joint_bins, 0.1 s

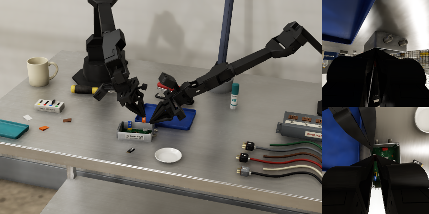R joints 29 19 99 29 57 94, 414 -180 917, -7 43 -90, 99 16 0, 3. L joints 61 49 65 -2 11 3, 399 -149 892, 40 -71 -58, 87 50 -1, 0. Camera 1862 297 1742, -85 -24 -46, -28 96 2

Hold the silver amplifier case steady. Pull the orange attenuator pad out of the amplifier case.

128 128 128 128 128 128 0 128 128 128 128 128 128 0
